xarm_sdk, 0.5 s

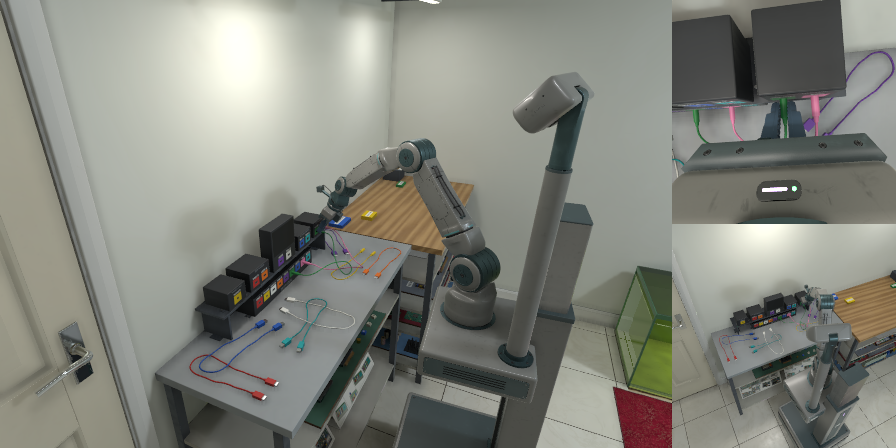R 662 -256 137, 49 -2 -87, -7 -100 -2, 10. Base. Camera 66 1116 848, 33 -85 -42, -93 -36 0
arm.set_servo_cartesian([662.1, -256.3, 136.6, -178.9, -29.4, -4.5])
arm.set_gripper_position(73)
base.move(0.0, 0.0, 0.0)

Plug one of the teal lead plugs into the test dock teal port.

arm.set_servo_cartesian([648.3, -250.8, 158.7, -178.9, -30.0, -4.3])
arm.set_gripper_position(189)
base.move(-0.1, 0.0, 0.0)
